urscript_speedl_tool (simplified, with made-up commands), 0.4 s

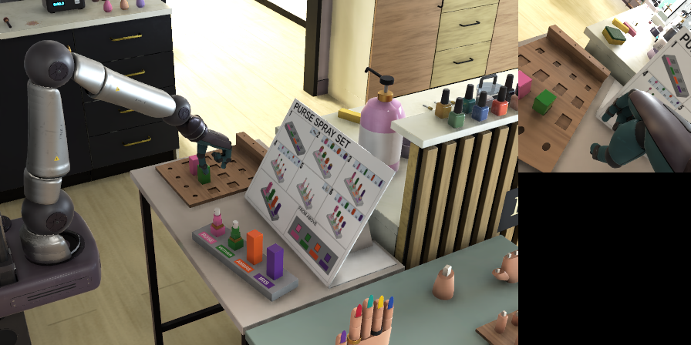R -116 913 1556, 0 100 1, 83 0 55, 24, tips 15 20 125, 15 74 125, 6 43 74, -10 40 66, -22 39 60. Base. Camera 1033, 0 51 86, 100 -1 0

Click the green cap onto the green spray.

speedl(in_tool([0.189, 0.039, 0.054, 0.01, -0.01, 0.06]), a=5)
rq_move(191)
set_thumb([0.000, 0.000, 0.000])
set_index([0.000, 0.000, 0.000])
set_middle([0.000, 0.000, 0.000])
set_ring([0.000, 0.000, 0.000])
set_little([0.000, 0.000, 0.000])
set_base([0.000, 0.000, 0.000])
